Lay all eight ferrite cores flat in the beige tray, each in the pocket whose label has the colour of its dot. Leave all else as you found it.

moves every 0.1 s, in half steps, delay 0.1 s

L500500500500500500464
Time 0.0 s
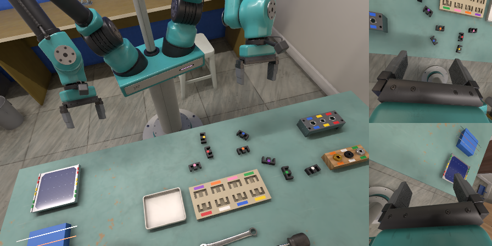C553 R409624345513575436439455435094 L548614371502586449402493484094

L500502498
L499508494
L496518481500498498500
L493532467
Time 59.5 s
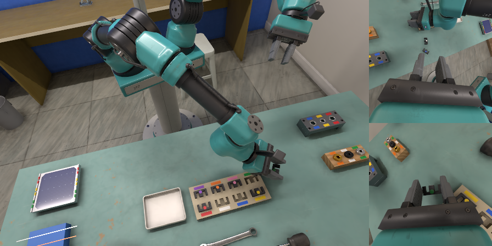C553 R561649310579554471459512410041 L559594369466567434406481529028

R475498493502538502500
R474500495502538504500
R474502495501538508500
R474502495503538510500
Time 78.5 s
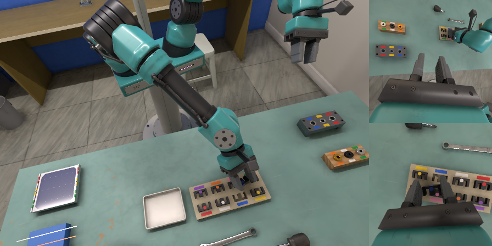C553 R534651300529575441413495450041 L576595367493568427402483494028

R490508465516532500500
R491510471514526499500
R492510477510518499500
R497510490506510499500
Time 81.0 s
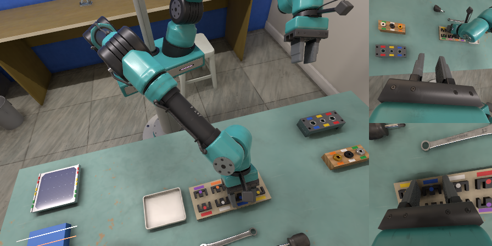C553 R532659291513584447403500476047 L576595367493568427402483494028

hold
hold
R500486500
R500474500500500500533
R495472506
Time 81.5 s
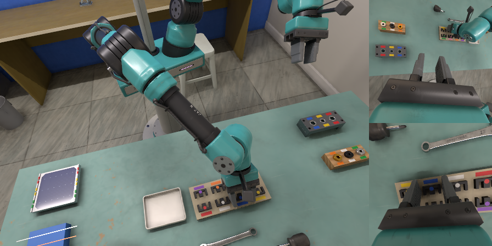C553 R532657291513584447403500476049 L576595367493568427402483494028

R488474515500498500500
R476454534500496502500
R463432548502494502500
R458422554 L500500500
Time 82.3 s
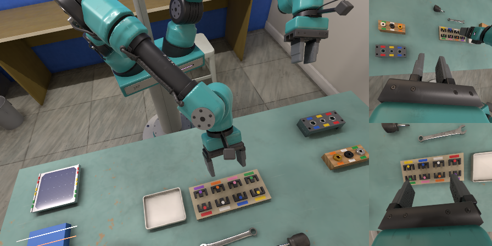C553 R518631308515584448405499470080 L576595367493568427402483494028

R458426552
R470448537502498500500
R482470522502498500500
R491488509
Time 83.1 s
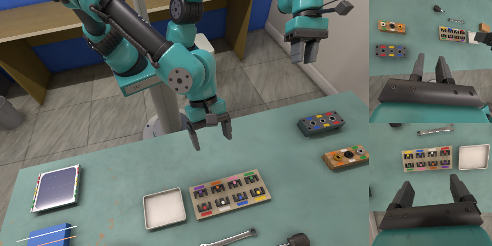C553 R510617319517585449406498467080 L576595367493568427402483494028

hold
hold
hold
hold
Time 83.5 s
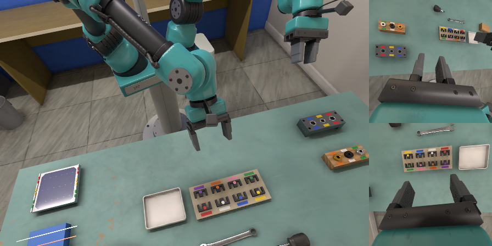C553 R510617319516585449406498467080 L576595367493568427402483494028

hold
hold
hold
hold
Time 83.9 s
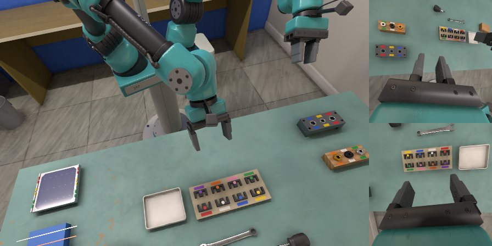C553 R510617319516585449406498467080 L576595367493568427402483494028

done
